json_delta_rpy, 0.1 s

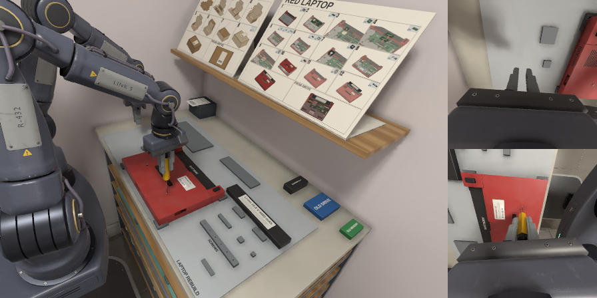R 368 -85 149, 0 1 -100, -99 -17 0, 16. L 420 323 103, 0 0 -100, 0 -100 0, 15. Base. Camera 134 -632 620, 53 64 -55, 81 -58 10

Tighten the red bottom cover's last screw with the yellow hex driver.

{"right": {"position": {"x": -0.6, "y": 0.2, "z": 0.0}, "rotation": {"roll": -0.1, "pitch": 0.2, "yaw": -12.3}, "grip": 0.00}}
